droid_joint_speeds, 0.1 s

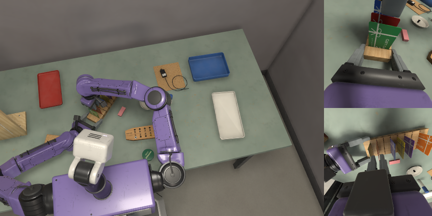R joints 104 7 69 77 -45 -90 41, 519 32 118, 0 0 -100, 77 -64 0, 13. L joints 46 54 97 121 -7 38 51, 492 57 24, 67 -55 -50, -64 -77 0, 70. Torso joints 706. Base. Camera -140 -144 1438, 40 -10 -91, -20 -98 2

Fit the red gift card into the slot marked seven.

[-0.07, -0.02, -0.04, -0.04, -0.07, 0.08, -0.04, 0.86, 0.00, 0.00, 0.00, 0.00, 0.00, 0.00, 0.00, 0.38, 0.000, 0.000, 0.000, 0.00]
